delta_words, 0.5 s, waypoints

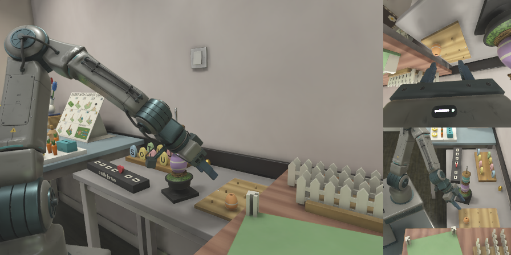R 34 255 654, 57 76 30, -46 0 89, 55. Base. Camera 381, -1 19 98, 100 4 0

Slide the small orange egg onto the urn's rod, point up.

R right 57 down 58 near 12 cw 7 B500500500
